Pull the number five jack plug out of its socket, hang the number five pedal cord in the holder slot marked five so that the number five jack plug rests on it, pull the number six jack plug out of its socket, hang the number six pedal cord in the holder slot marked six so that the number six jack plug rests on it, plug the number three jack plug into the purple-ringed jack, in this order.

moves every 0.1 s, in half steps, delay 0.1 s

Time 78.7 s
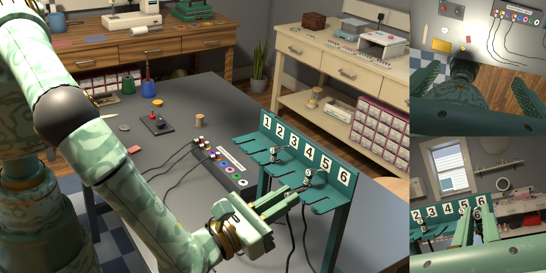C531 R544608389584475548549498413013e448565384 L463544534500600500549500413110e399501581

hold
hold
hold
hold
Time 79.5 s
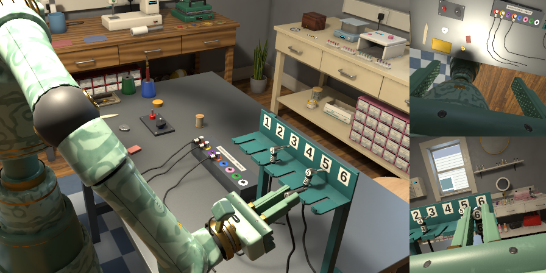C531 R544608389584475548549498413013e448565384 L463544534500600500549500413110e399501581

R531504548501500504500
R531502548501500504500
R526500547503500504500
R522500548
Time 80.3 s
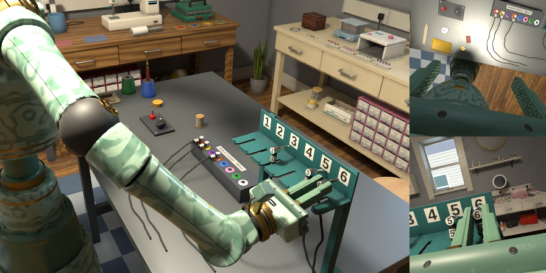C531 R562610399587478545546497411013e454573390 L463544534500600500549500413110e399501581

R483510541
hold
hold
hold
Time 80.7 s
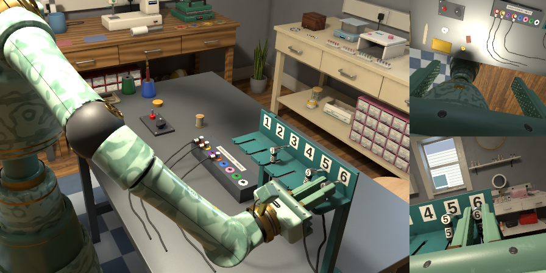C531 R563611400587478545546498411013e456576393 L463544534501600500549500413110e399501581

hold
R477504541506494503523
hold
hold
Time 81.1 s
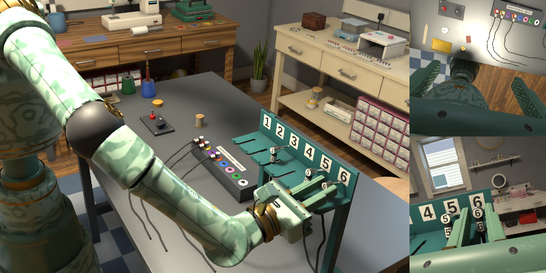C531 R563612400587479545546498411035e456576393 L463544534500600500549500413110e399501581

hold
R470496536
R459494526506494501500
R446494515
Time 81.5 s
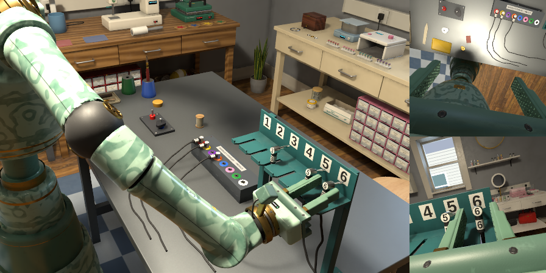C531 R562611399587479545545497411036e455575392 L463544534500600500549500413110e399501581

R431490509506496499500
R422490518504496499500
R423492544504496497500
R426496570503494496500
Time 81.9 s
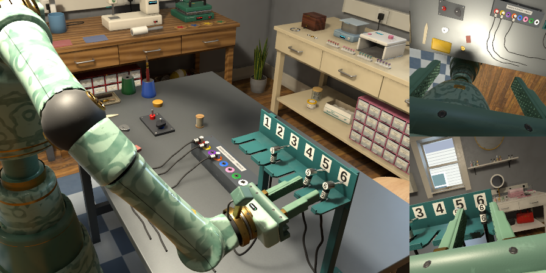C531 R553610395587479544544496410036e450567385 L463544534500600500549500413110e399501581

R430498584
R433500585504494497500
R436500579503494496500
R441500570503494494500
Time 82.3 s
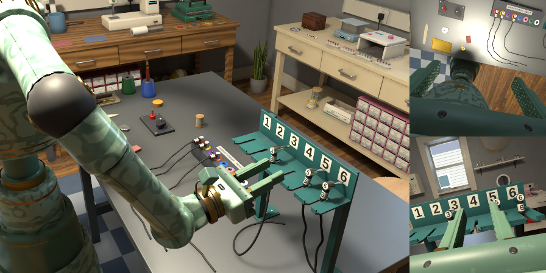C531 R538610412586477545546498411036e448560382 L463544534500600500549500413110e399501581

R451500557
R465498543502496498500
R479498525
hold
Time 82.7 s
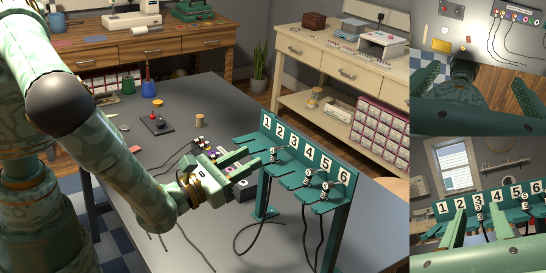C531 R530610422585475547548498412036e447559382 L463544534500600500549500413110e399501581

hold
hold
R514500512498498502500
R533502522497496504500
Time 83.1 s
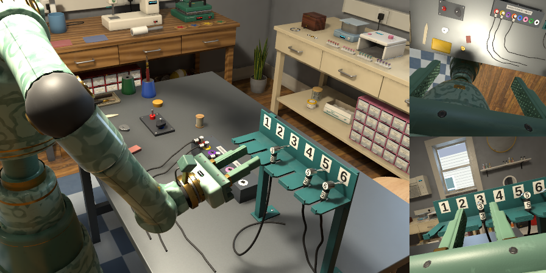C531 R530611422584475547548498412036e447559382 L463544534500600500549500413110e399501581

R542502527497496506500
R542502527497496506500
R534500526e525540525
R525500521e521538523
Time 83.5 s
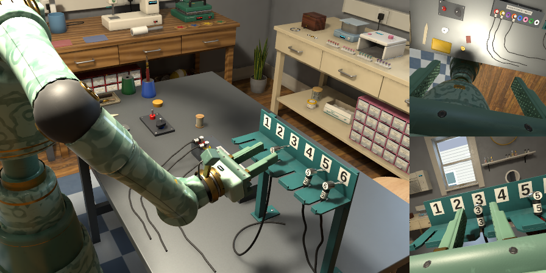C531 R540611427584479550551498414036e449562383 L463544534500600500549500413110e399501581

R512496515
hold
R494498503
R494498503500500500464
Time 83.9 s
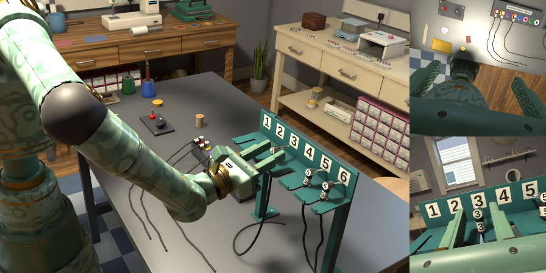C531 R543611429584480550551498414036e450564385 L463544534500600500549500413110e399501581

hold
hold
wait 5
R492498501
hold
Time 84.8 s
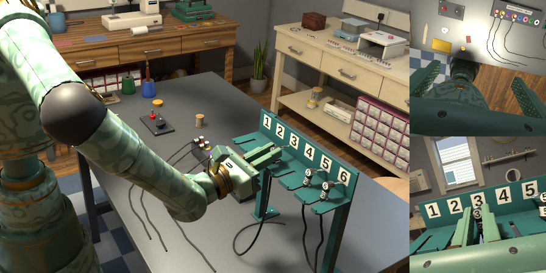C531 R543611429584480550551498414013e450564385 L463544534500600500549500413110e399501581

hold
hold
hold
R481490496500500498500
R466482488501500496500
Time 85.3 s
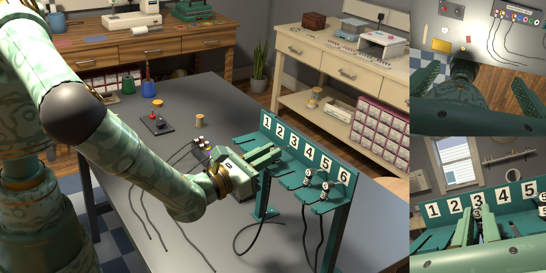C531 R543611429584480550551498414013e450564385 L463544534500600500549500413110e399501581

R449484478503502496500
R432492473503502494500
R422500472501502496500
R419508482498502500500
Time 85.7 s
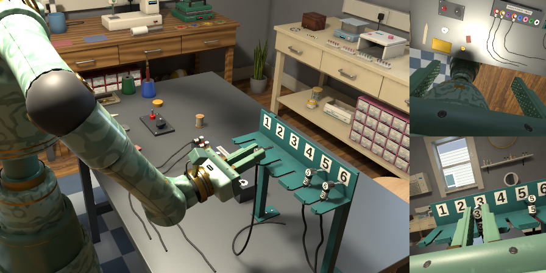C531 R532609423585477548549498413013e447558382 L463544534500600500549500413110e399501581

R413522511493502511500
R408536538487500522500
R406544553484498528500
R407546559482498531500
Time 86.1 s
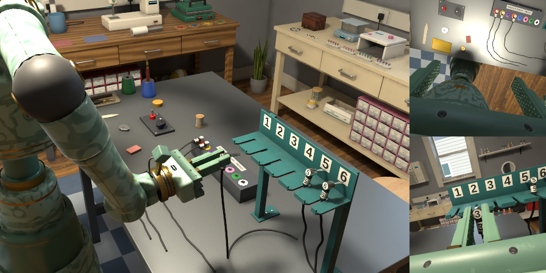C531 R514614426587490548548498412013e445552380 L463544534500600500549500413110e399501581

R416546564480498533500
R430542568480498535500
R448540577482498535500
R463536584482498535500
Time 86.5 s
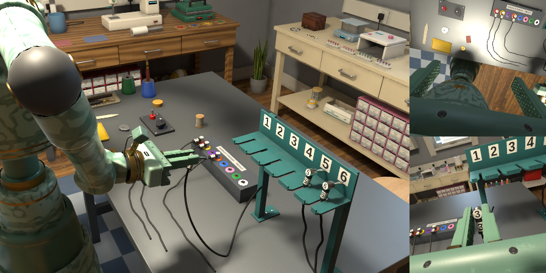C531 R499623439586518547548497412013e444549380 L463544534500600500549500413110e399501581

R475530588480498533500
R486526591482500533500
R496524593482500533500
R505522596482500535500
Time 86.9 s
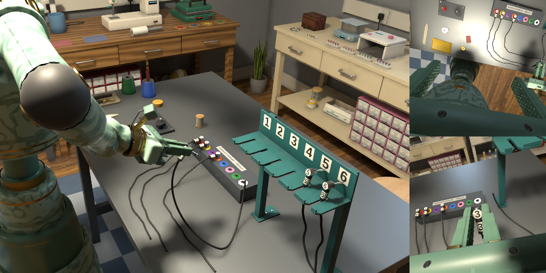C531 R496630457579545542548497412013e446555381 L463544534500600500549500413110e399501581

R511520597482500535500
R515520601482500535500
R519518600480500535500e556562571
R521518602480500535500e564550588
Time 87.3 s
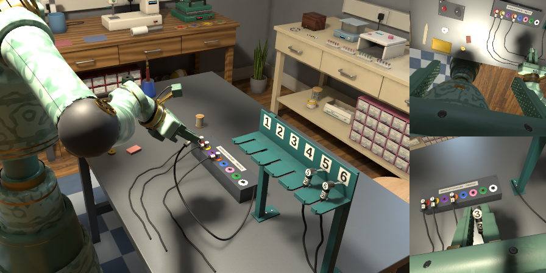C531 R500634478565568535549498413013e454573390 L463544534500600500549500413110e399501581

R523518602480500535500
R523518600480500535500
R521518598482500535500
R521522596482500535500
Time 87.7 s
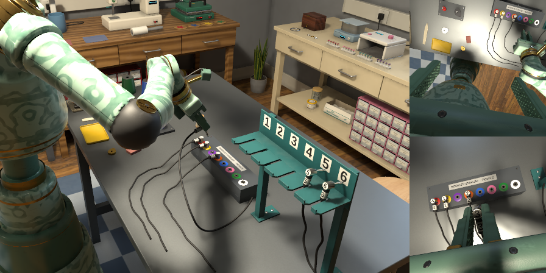C531 R507637499546586523549497413013e468585414 L463544534500600500549500413110e399501581

R517536584484500530500
R513552571487500524500
R506568550492500517500
R502574530495500511500
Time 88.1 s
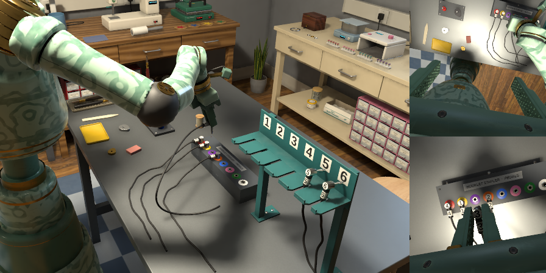C531 R512646516527595513550498413013e474587439 L463544534500600500549500413110e399501581

R498572514497500504500
R497560504
R496536499
hold
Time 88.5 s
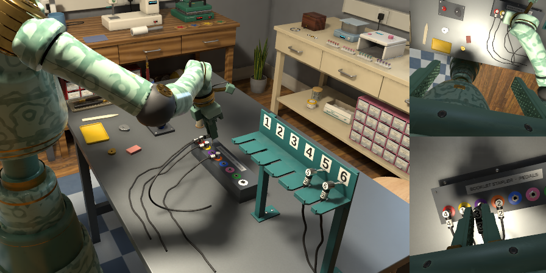C531 R513659519523597511550498414013e472592448 L463544534500600500549500413110e399501581

hold
R494502497
hold
hold
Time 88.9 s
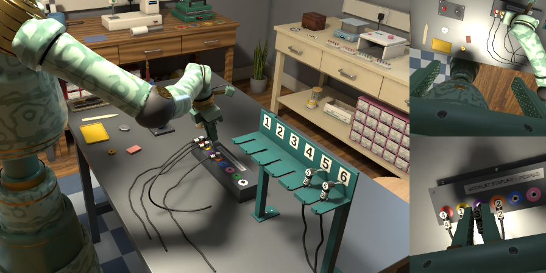C531 R513660519524596512550498414013e472593448 L463544534500600500549500413110e399501581

hold
R494502499
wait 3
R494508501500502502500
R494516499
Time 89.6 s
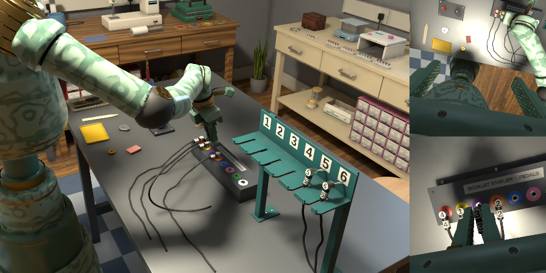C531 R513660519524596512550498414013e472593447 L463544534500600500549500413110e399501581

R494520499498500502500
R494520501
R496522501
R494524499
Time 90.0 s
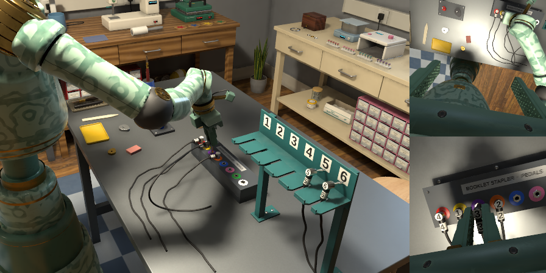C531 R513664519523597511550498413013e471595449 L463544534500600500549500413110e399501581

R496526499
R496528499
R496532499
R496534499
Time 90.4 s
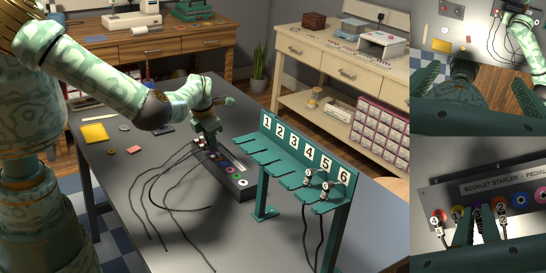C531 R513668519523597512550499413013e470596450 L463544534501600500549500413110e399501581

R496530499
hold
hold
hold
R494506499
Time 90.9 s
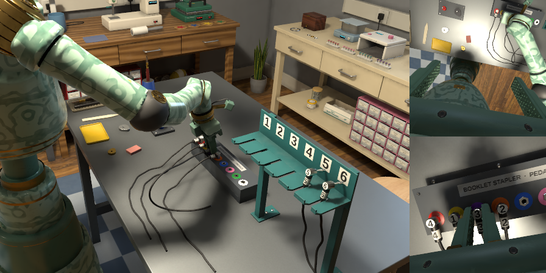C531 R513671519523597512550499413013e469597451 L462544534501600500549500413110e399501581

R494498499
R494496499
R494496499500500500515
hold
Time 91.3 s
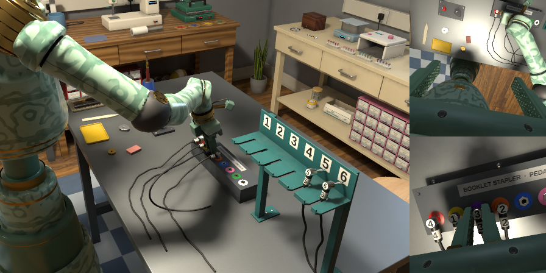C531 R513671519523597511550499413013e469597450 L463544534500600500549500413110e399501581

hold
R496498501
R496496503
R494478501
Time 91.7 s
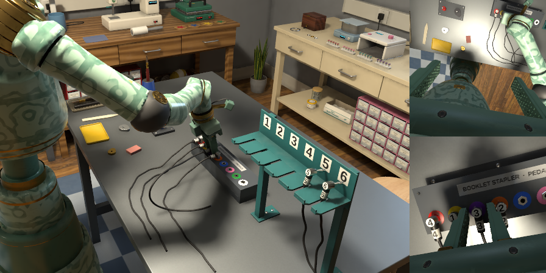C531 R513670518523597512550499413028e469597450 L463544534500600500549500413110e399501581

R492456501498500500540
R492432497498500500540
R485418496500500502527
R479408491
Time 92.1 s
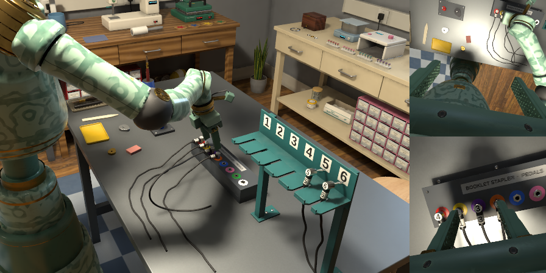C531 R513662518523597511550498413068e471594448 L463544534500600500549500413110e399501581

R472410488
R474422489498500500500
R479444495
R488472498
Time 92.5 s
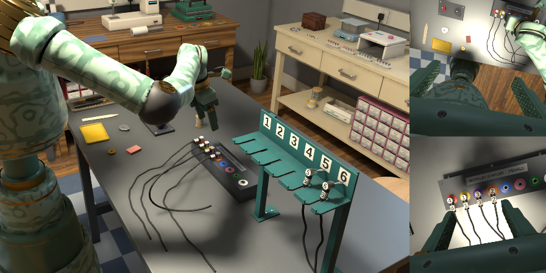C531 R509643516523597512549499413070e475587441 L463544534500600500549500413110e399501581

R492492501
R494500501
hold
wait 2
R494500503
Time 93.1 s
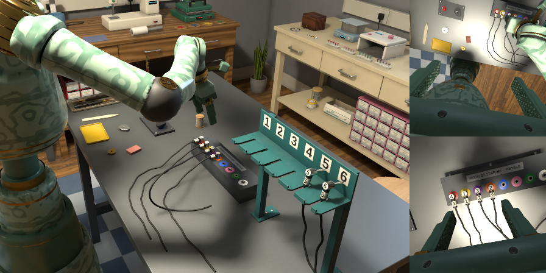C531 R507640515523597511549499413070e476585441 L463544534500600500549500413110e399501581

R495498505
hold
hold
hold
hold
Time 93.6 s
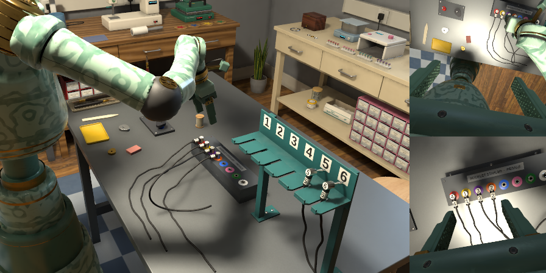C531 R507639516523597511549499413070e476585441 L463544534500600500549500413110e399501581

hold
hold
hold
hold
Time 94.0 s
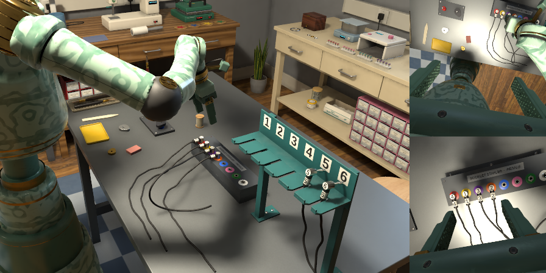C531 R507639516523597511549499413070e476585441 L463544534500600500549500413110e399501581

hold
hold
hold
hold
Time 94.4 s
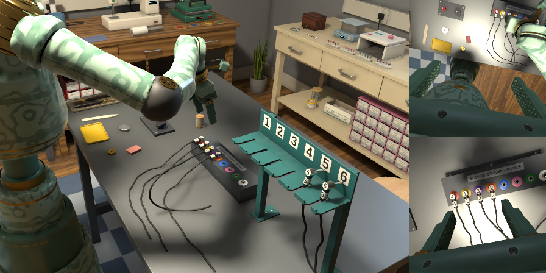C531 R507639516523597511549499413070e476585441 L463544534500600500549500413110e399501581

done
